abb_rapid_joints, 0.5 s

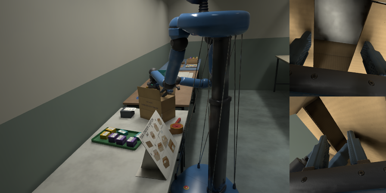R joints -41 -12 112 -33 -65 -24, 459 -31 246, 74 0 -67, -63 35 -70, 36. L joints -25 23 81 0 -103 -65, 528 10 232, 1 0 -100, 100 1 1, 94. Torso joints 831. Base. Camera -817 1428 850, 69 -66 -30, -71 -71 -7
T_ROB_R: MoveAbsJ [-40.8,-11.6,112.3,-32.6,-64.6,-24.5], vmax, fine, tool0;
T_ROB_R: g_MoveTo 36.0;
T_ROB_L: MoveAbsJ [-24.7,22.8,81.1,-0.2,-103.3,-65.0], vmax, fine, tool0;
T_ROB_L: g_MoveTo 94.0;
Set_torso [831.2];
Set_base [0.0,0.0,0.0];

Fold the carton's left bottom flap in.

T_ROB_R: MoveAbsJ [-39.8,-13.8,119.2,-25.5,-72.2,-25.2], vmax, fine, tool0;
T_ROB_R: g_MoveTo 0.1;
T_ROB_L: MoveAbsJ [-24.8,22.6,80.6,-0.1,-103.0,-64.9], vmax, fine, tool0;
Set_base [0.3,-0.1,0.0];
